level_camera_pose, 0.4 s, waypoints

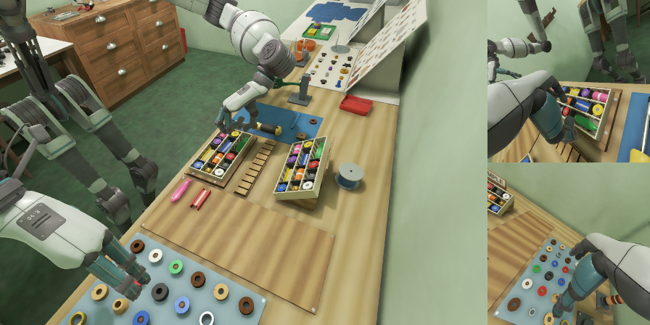R -246 411 162, 0 100 0, 89 0 -45, 119, tips 21 -14 152, 30 130 154, 6 130 155. L -34 512 617, -3 98 -21, 91 12 40, 22, tips 24 -29 133, 25 -88 135, 8 -55 93. Base. Camera 582, -2 73 69, 100 3 0
R439603290500600500589500455119t500500500i500500500m500500500 L491628404497598479591512540022t500500500i500500500m500500500 B500500500

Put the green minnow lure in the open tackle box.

L493626407499600492552508585022i499500500
